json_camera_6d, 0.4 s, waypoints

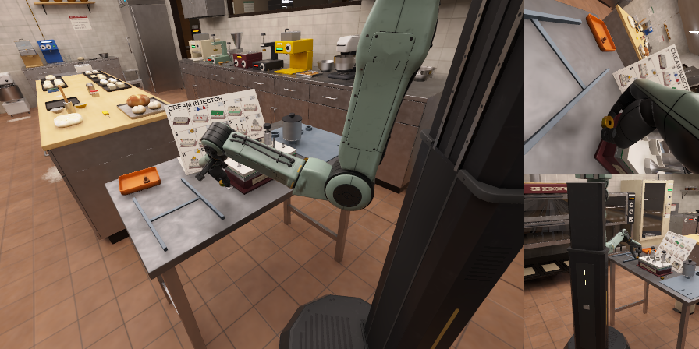R -139 22 871, 32 63 71, -70 -35 62, 12, tips 20 33 149, 21 76 150, 8 54 78, -13 50 69. Base. Camera 535, -6 -85 -53
{"arm": {"position": [-0.139, 0.022, 0.871], "rotation": [-0.639, 0.695, -0.330, -0.700, -0.348, 0.624], "gripper": 0.012, "thumb": [0.020, 0.033, 0.149], "index": [0.021, 0.076, 0.150], "middle": [0.008, 0.054, 0.078], "ring": [-0.013, 0.050, 0.069]}, "base": [0.000, 0.000, 0.000]}

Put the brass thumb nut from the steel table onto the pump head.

{"arm": {"position": [-0.127, -0.043, 0.855], "rotation": [-0.640, 0.694, -0.329, -0.698, -0.346, 0.627], "gripper": 0.000, "thumb": [0.021, 0.047, 0.146], "index": [0.023, 0.063, 0.147], "middle": [0.008, 0.054, 0.076], "ring": [-0.013, 0.051, 0.067]}, "base": [0.000, 0.000, 0.000]}
